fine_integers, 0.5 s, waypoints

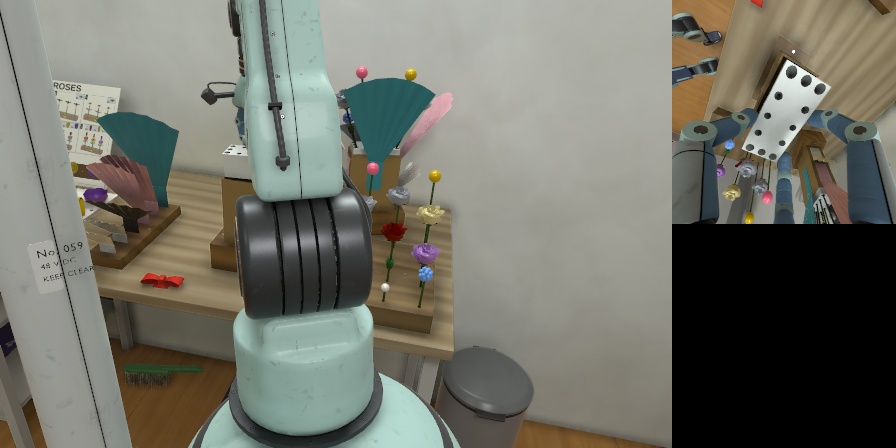R 470 -203 225, 3 -8 -100, 70 -71 8, 63, tips 0 -42 147, 33 19 147, -34 20 146. Base. Camera -376 212 570, 71 -51 -47, -55 -83 7
47042,-20265,22482,28307,11529,-91,6306,0,-4189,14689,3253,1862,14659,-3388,1975,14638,0,0,0

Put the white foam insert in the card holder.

47023,-19837,21789,28462,11588,13,6159,0,-4043,14672,3238,1742,14635,-3362,1846,14628,29,-1,-1
